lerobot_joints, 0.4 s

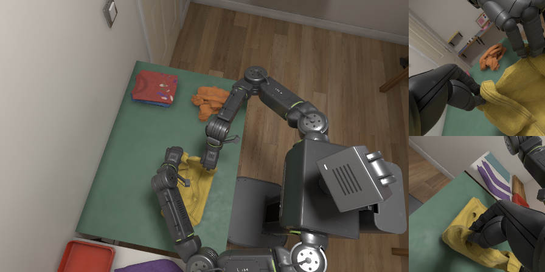R joints 63 48 -69 125 83 -69 -14, 384 -70 158, -1 -8 -100, 6 99 -8, 1, tips 12 28 105, 18 41 105, 4 42 105, -11 39 103, -23 39 92. L joints 68 20 -73 81 102 -54 -44, 522 -76 157, 0 -26 -96, 1 96 -26, 2, tips 13 -30 105, 18 -45 106, 8 -45 106, -11 -39 103, -24 -40 92. Torso joints 708. Base. Camera 428 200 1155, 1 -36 -93, -98 -20 7
{"right_j1.pos": 63.2, "right_j2.pos": 47.6, "right_j3.pos": -68.5, "right_j4.pos": 125.4, "right_j5.pos": 83.5, "right_j6.pos": -69.4, "right_j7.pos": -14.2, "right_grip.pos": 1, "right_thumb_x.pos": 12.2, "right_thumb_y.pos": 28.2, "right_thumb_z.pos": 104.6, "right_index_x.pos": 17.9, "right_index_y.pos": 40.9, "right_index_z.pos": 105.1, "right_middle_x.pos": 4.3, "right_middle_y.pos": 42.1, "right_middle_z.pos": 105.4, "right_ring_x.pos": -10.7, "right_ring_y.pos": 38.5, "right_ring_z.pos": 102.7, "right_little_x.pos": -23.5, "right_little_y.pos": 39.4, "right_little_z.pos": 91.8, "left_j1.pos": 68.4, "left_j2.pos": 20.5, "left_j3.pos": -72.8, "left_j4.pos": 81.0, "left_j5.pos": 102.1, "left_j6.pos": -53.7, "left_j7.pos": -44.3, "left_grip.pos": 3, "left_thumb_x.pos": 12.7, "left_thumb_y.pos": -30.0, "left_thumb_z.pos": 104.8, "left_index_x.pos": 17.6, "left_index_y.pos": -44.8, "left_index_z.pos": 106.3, "left_middle_x.pos": 7.7, "left_middle_y.pos": -45.1, "left_middle_z.pos": 105.7, "left_ring_x.pos": -11.3, "left_ring_y.pos": -39.4, "left_ring_z.pos": 103.1, "left_little_x.pos": -23.6, "left_little_y.pos": -39.6, "left_little_z.pos": 91.9, "t1.pos": 707.8, "forward.pos": 0.0, "left.pos": 0.0, "turn_left.pos": 0.0}

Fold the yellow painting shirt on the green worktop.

{"right_j1.pos": 69.7, "right_j2.pos": 37.8, "right_j3.pos": -75.7, "right_j4.pos": 121.4, "right_j5.pos": 80.2, "right_j6.pos": -68.8, "right_j7.pos": -6.4, "right_grip.pos": 1, "right_thumb_x.pos": 18.0, "right_thumb_y.pos": 65.2, "right_thumb_z.pos": 84.1, "right_index_x.pos": 14.9, "right_index_y.pos": 20.4, "right_index_z.pos": 93.6, "right_middle_x.pos": 4.2, "right_middle_y.pos": 30.8, "right_middle_z.pos": 99.0, "right_ring_x.pos": -10.6, "right_ring_y.pos": 38.7, "right_ring_z.pos": 102.5, "right_little_x.pos": -23.4, "right_little_y.pos": 40.1, "right_little_z.pos": 91.8, "left_j1.pos": 63.7, "left_j2.pos": 28.1, "left_j3.pos": -67.6, "left_j4.pos": 83.5, "left_j5.pos": 108.9, "left_j6.pos": -55.5, "left_j7.pos": -53.9, "left_grip.pos": 0, "left_thumb_x.pos": 17.8, "left_thumb_y.pos": -67.4, "left_thumb_z.pos": 83.3, "left_index_x.pos": 15.8, "left_index_y.pos": -22.3, "left_index_z.pos": 95.1, "left_middle_x.pos": 4.5, "left_middle_y.pos": -33.8, "left_middle_z.pos": 99.6, "left_ring_x.pos": -10.9, "left_ring_y.pos": -38.8, "left_ring_z.pos": 102.6, "left_little_x.pos": -23.4, "left_little_y.pos": -40.3, "left_little_z.pos": 91.8, "t1.pos": 707.5, "forward.pos": 0.0, "left.pos": 0.0, "turn_left.pos": 0.0}
